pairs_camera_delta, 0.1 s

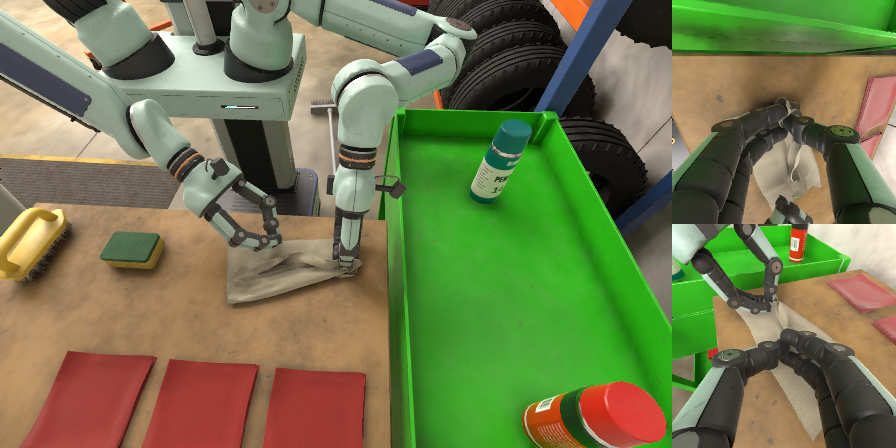R -121 24 603, 73 66 21, -49 70 -51, 0, tips 0 -4 174, 15 4 177, -15 4 177. L 19 59 607, -8 88 46, -3 46 -89, 0, tips 0 10 176, 15 -7 178, -15 -6 178. Camera 1345, -2 -60 -80

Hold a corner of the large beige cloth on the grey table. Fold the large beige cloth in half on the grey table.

R: position x=+38 y=+0 z=+5 rotation rx=+0.0 ry=+0.0 rz=+0.1 thumb thumb_x=+0 thumb_y=-1 thumb_z=+0 index index_x=+0 index_y=-1 index_z=+0 middle middle_x=+0 middle_y=+0 middle_z=-1 | L: position x=+0 y=+1 z=+1 rotation rx=+0.0 ry=-0.1 rz=+0.1 thumb thumb_x=+0 thumb_y=-28 thumb_z=-16 index index_x=+0 index_y=+21 index_z=-11 middle middle_x=+0 middle_y=+22 middle_z=-11
